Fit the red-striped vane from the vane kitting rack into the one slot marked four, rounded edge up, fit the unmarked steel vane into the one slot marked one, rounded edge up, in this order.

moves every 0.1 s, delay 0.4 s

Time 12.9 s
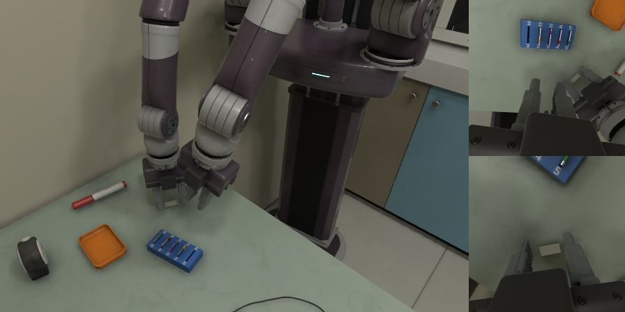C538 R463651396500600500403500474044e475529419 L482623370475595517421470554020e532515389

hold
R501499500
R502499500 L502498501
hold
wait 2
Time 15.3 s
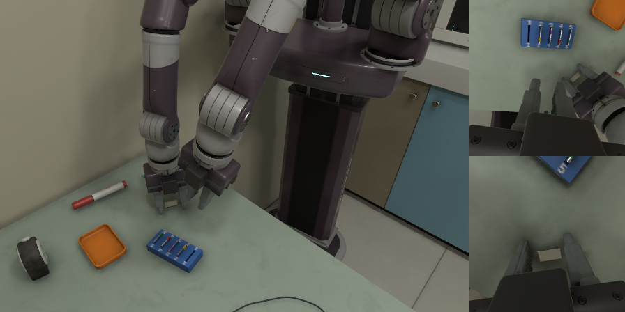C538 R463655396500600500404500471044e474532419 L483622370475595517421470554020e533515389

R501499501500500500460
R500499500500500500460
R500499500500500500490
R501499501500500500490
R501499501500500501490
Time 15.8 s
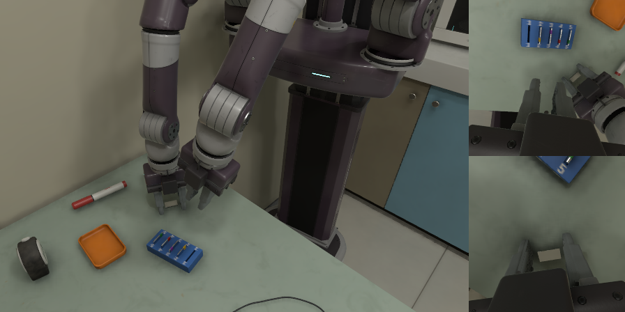C538 R463655396500600500404500471029e474532419 L483622370476595517421470554020e533515389

hold
hold
hold
hold
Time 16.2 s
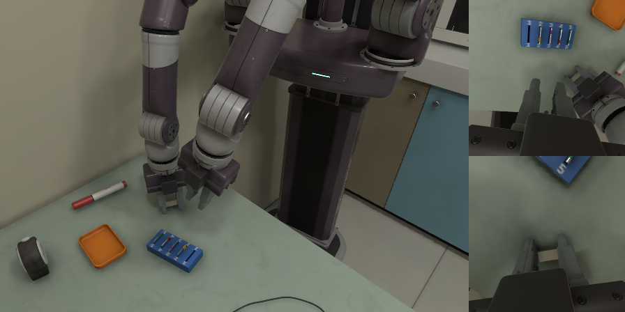C538 R463655396500600500404500471029e474532419 L483622370476595517421470554020e533515389

R501498501
R501496501499499500500 L501499501500500501500
R501494500499495501500 L501499501501500501500
R501493500498489502500 L501499501501500502500
R501492499497480503500 L500499501501500502500
R501491499496473505500 L500499501501500502500
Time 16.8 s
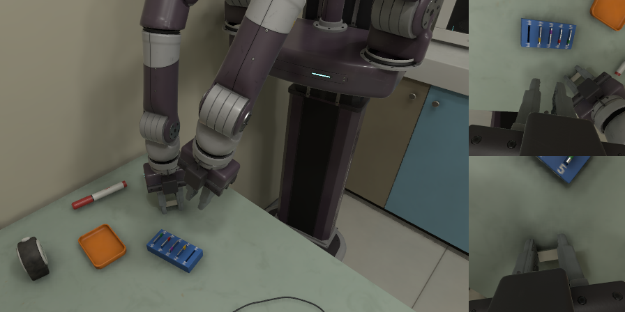C538 R463655396499600500404499471029e475532419 L483622370475595517421470554020e533515389

R502491499496471505500 L500499501501500502500
R502491498496472504500 L500499501501500502500
R501492498496475504500 L500499501501500502500
R501493498496476504500 L500499501501500502500
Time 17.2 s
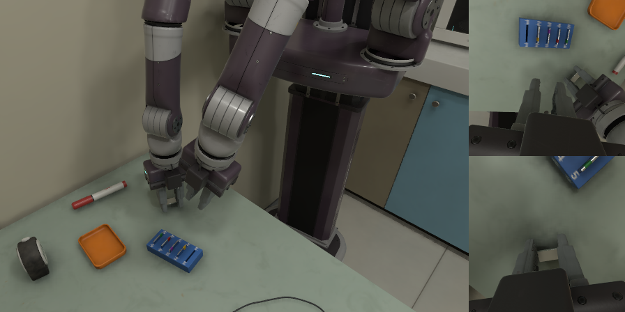C538 R463652396497600497411496455029e475529419 L483622370473595518422468554020e533515389

R503494499496476503500 L500499502
R503493498495475503500 L499499502501500501500
R503493497494474503500 L499499502502500502500
R503493497494474503500 L499499502
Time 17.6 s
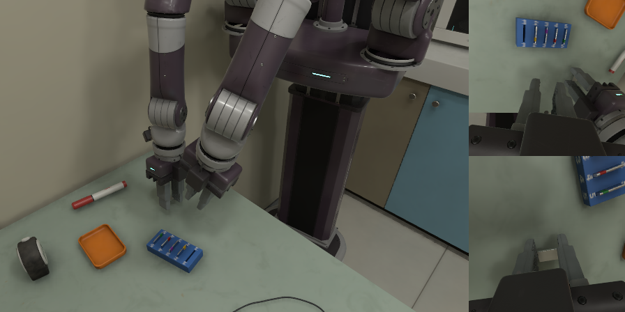C538 R463649395494599488437487423029e476525420 L482622370471594520423465553020e534515388

R503492498494475503500 L499499502501500502500
R503493498493475503500 L499499502501500502500
R502493497492475503500 L499499502501500502500
R503493496492475503500 L499499502501500502500
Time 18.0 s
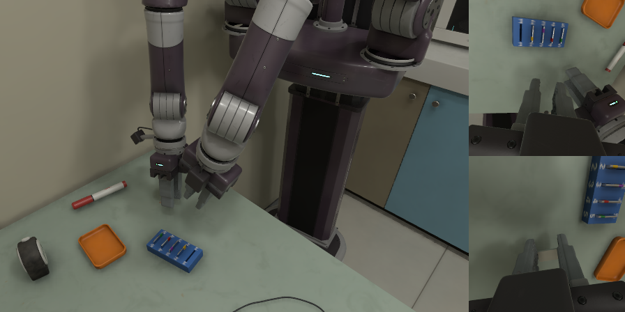C538 R464646393495597478476477406029e475522421 L482622370468592522424461552020e534516388

R503493497492476503500 L498499502501500502500
R503493497492476503500 L498499502501500502500
R503493496491476503500 L498500503501500502500
R503493496490477503500 L498499503501500502500
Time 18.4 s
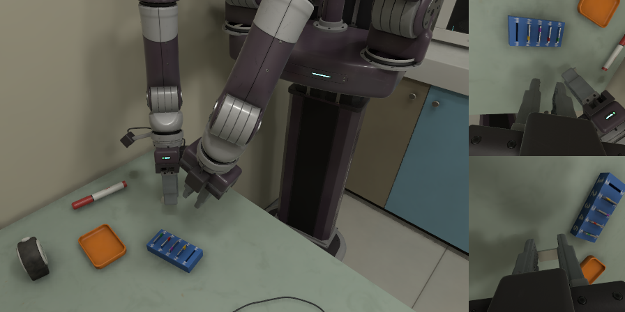C538 R464643391501594467514467407029e472521424 L481622371466591524425459551020e534516387

R503494496489477503500 L498499503501500502500
R503494495489477503500 L498499502501500502500
R503494495489477503500 L499499502502500502500
R503493495488477504500 L499499502502500502500
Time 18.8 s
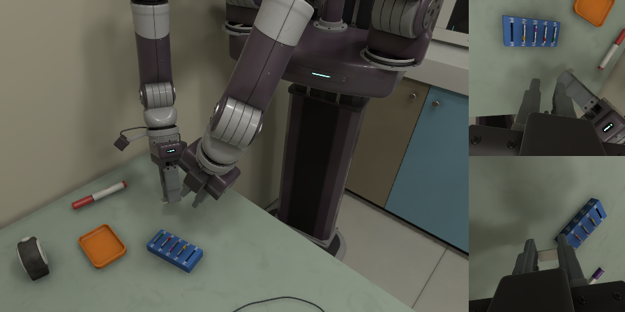C538 R465640389511590457547458423029e468520426 L479622372464590525426456551020e534517387

R503493496487478505500 L498499502501500502500
R503494496487477505500 L498499502501500502500
R503494496487477505500 L498499503501500502500
R503494495486478505500 L498499503501500502500
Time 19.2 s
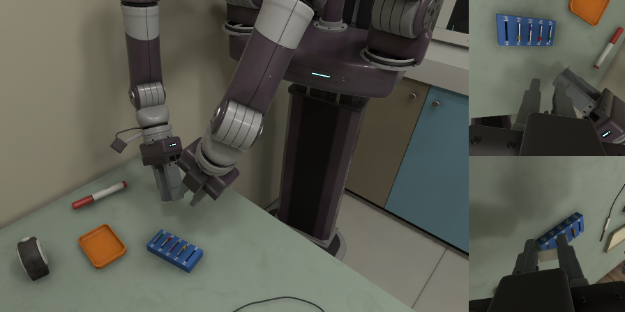C538 R466638387522583449572450451029e464522429 L478622373461588527427453549020e534517387

R503494495485477505500 L498499502501500502500
R503494495485476506500 L499499502501500502500
R503494495485476507500 L499500502501500502500
R503494495484476507500 L498499503501500502500
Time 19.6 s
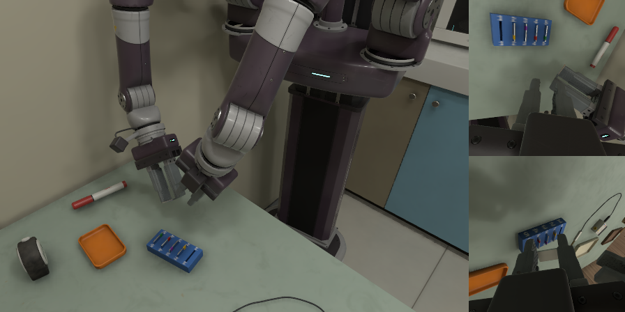C538 R467636384535574443586451488029e460525431 L477622373459587528428450549020e534518387

R504495495483476507500 L498499503501500502500
R504495495483476508500 L498499502501500502500
R503494495483475509500 L499500502502500502500
R503495495484474509500 L499499502502500502500
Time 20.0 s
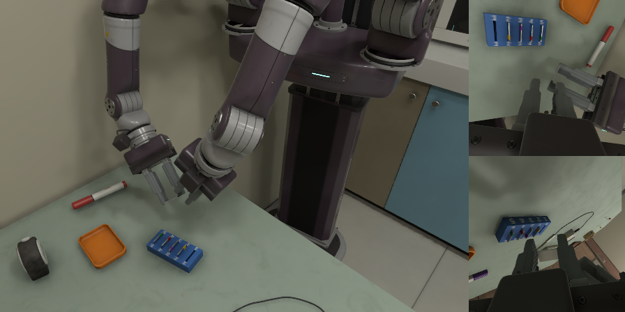C538 R468633382549566442587462530029e456529432 L476622374457585530430447548020e534519386

R503496496486478508500 L500499502501500502500
R502497498490484505500 L500499501
R502498500493490503500 L500499501500500501500
hold
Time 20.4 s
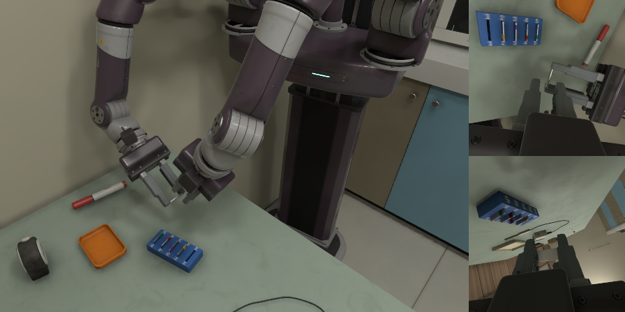C538 R469631379561559447572485568029e454534432 L475622375454583532431444547020e534520386

R501499500
hold
hold
hold
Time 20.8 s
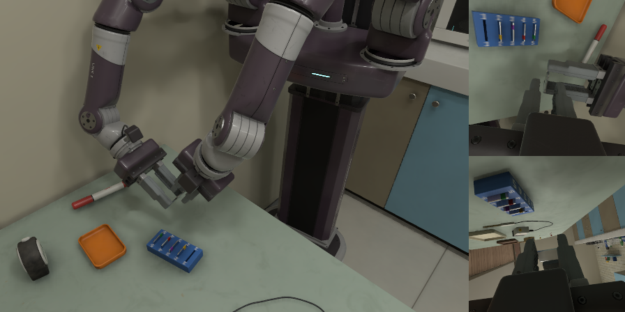C538 R470631378568557453557500582029e454538431 L474622375453582532432443546020e534520386

L500502502500500500497
L498506503501500500495
L497508504
L496508504
L497506504500500500500
L499503503
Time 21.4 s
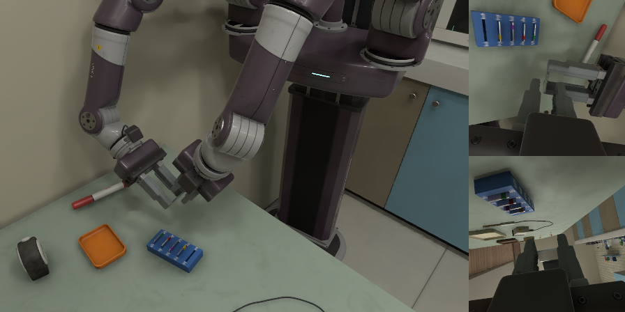C538 R470631378568557453557500582029e454538431 L474623376453582532432443546015e534521386

L500501501
L501500501500500500497
hold
L501499501500500500488
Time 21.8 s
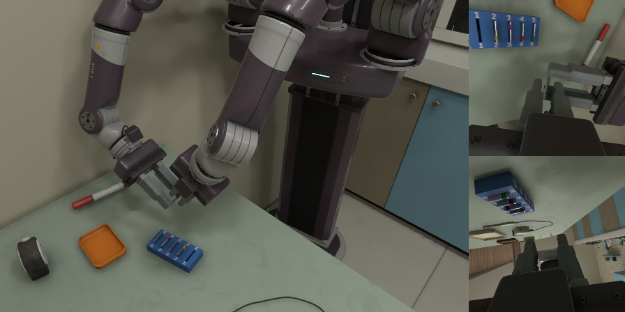C538 R470631378568557453557500582029e454538431 L472626377453582533432443546015e532524386

hold
L501499500
R501499500500500501500
hold
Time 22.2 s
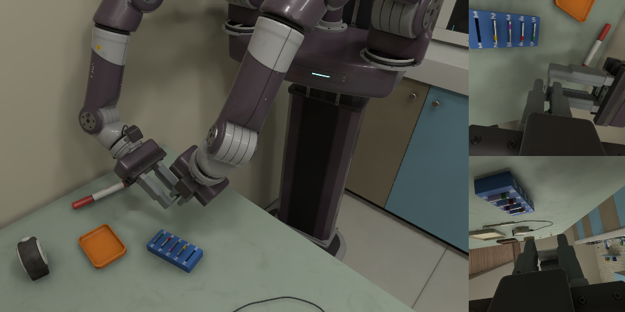C538 R470631378568557453557500582029e454538431 L472627377454582533432443546002e532525386

hold
R501499501500500500517
hold
hold
hold
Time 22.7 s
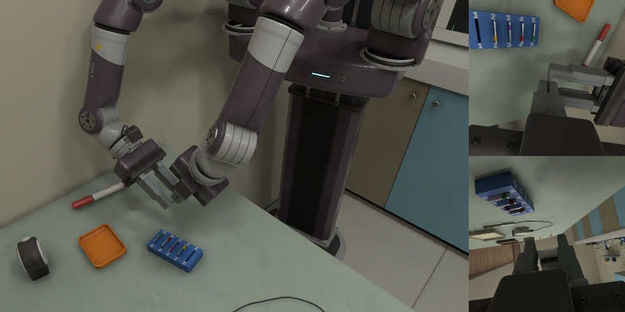C538 R470631378568557454557500582029e454538431 L472627377453582533432443546002e532525386

R501499501
R496496504
R490490508500500501500 L501499500
R483478513500501503500 L503501496497500498500
R478467516501503506500 L506503490493498496500
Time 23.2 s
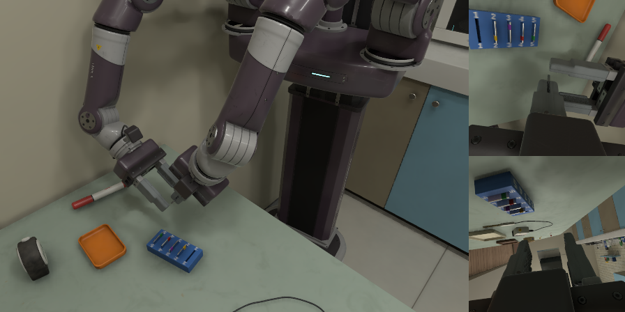C538 R469631378568557454557500582046e454538431 L472627377454582533432443546002e532525386

R477459516503504510500 L509506480488496493500
R480456515504506513500 L512511472484496490500
R484457512504507515500 L514517469482495488500
R487462509504506515500 L513521471482495489500
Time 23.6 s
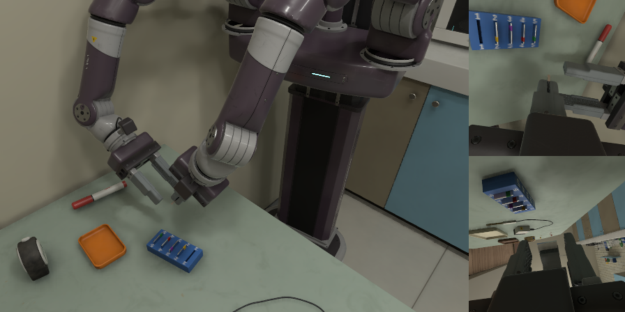C538 R465626381566558453557501582046e453533434 L472627376455583532431444547002e532525386

R492472506504504512500 L508521479485496492500
R496482504503503508500 L505520486489497495500
R499491502502502504500 L503515493494498497500
R500497501 L502509498
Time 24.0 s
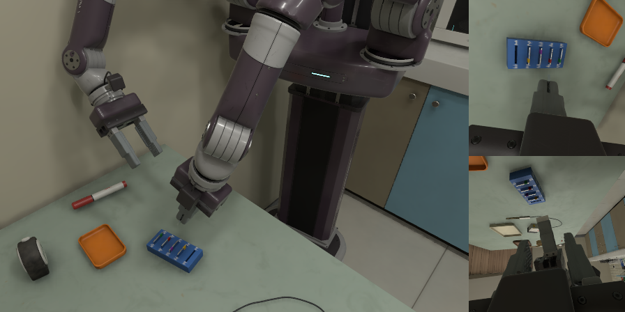C538 R456609388550571451564508577046e457510442 L476633365465593512423464552002e530524387

L501504500
hold
hold
hold
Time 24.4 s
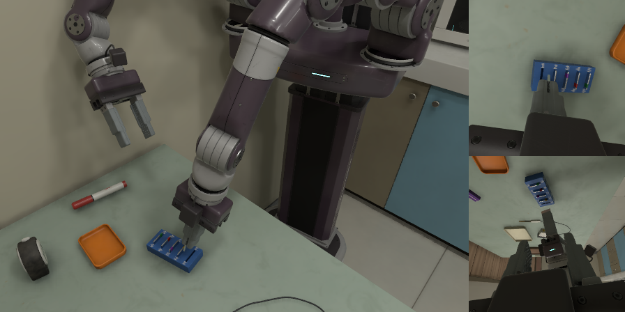C538 R453601389538579452566513574046e463500446 L479641359473596496418479553002e527529387

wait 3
L502504500
L502508500
L502508500
L501506500
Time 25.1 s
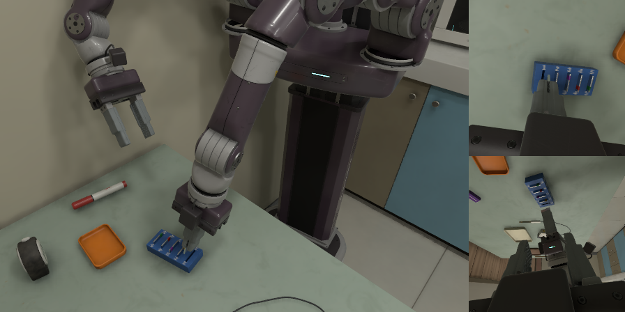C538 R453601390538579452566512574046e463500446 L478642358473596495418480553002e527530387

L501506500
L501505501500500499500
L502503501499500499500
L502501501498500498500
